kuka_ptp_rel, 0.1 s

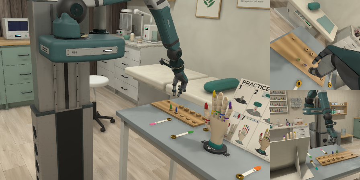R joints -90 66 86 6 0, 48 582 128, 0 -26 -97, 0 97 -26, 7, tips 15 31 124, 16 63 125, 6 44 74. Torso joints 870. Base. Camera 1077 -367 587, -79 52 -31, 54 84 5

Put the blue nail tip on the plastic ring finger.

PTP_REL {A1 -0.04, A2 2.10, A3 -2.17, A4 0.06, A5 0.04}
GRIP(6.9)
